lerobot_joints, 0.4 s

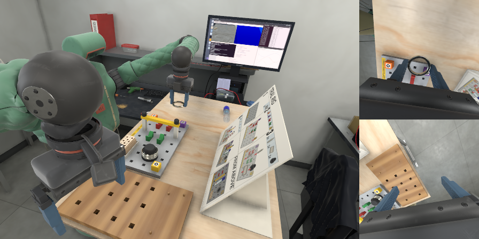R joints -9 116 25 88 115 -105 27, 628 -687 1275, 0 0 -100, -31 -95 0, 110. L joints 120 23 -91 106 -62 92 -10, 618 -75 1182, 0 0 -100, 100 -6 0, 56. Torso joints 554. Base. Camera 817 -861 1581, -20 83 -52, 96 27 6
{"right_j1.pos": -8.5, "right_j2.pos": 115.8, "right_j3.pos": 25.2, "right_j4.pos": 87.9, "right_j5.pos": 115.4, "right_j6.pos": -104.9, "right_j7.pos": 26.9, "right_grip.pos": 100, "left_j1.pos": 119.6, "left_j2.pos": 23.1, "left_j3.pos": -91.2, "left_j4.pos": 106.0, "left_j5.pos": -61.6, "left_j6.pos": 92.4, "left_j7.pos": -10.3, "left_grip.pos": 51, "t1.pos": 553.9, "forward.pos": 0.0, "left.pos": 0.0, "turn_left.pos": 0.0}

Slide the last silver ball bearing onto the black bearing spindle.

{"right_j1.pos": -8.5, "right_j2.pos": 115.9, "right_j3.pos": 25.2, "right_j4.pos": 88.0, "right_j5.pos": 115.4, "right_j6.pos": -104.9, "right_j7.pos": 27.0, "right_grip.pos": 100, "left_j1.pos": 120.9, "left_j2.pos": 12.4, "left_j3.pos": -90.0, "left_j4.pos": 97.7, "left_j5.pos": -60.0, "left_j6.pos": 92.1, "left_j7.pos": -7.7, "left_grip.pos": 41, "t1.pos": 553.6, "forward.pos": 0.0, "left.pos": 0.0, "turn_left.pos": 0.0}
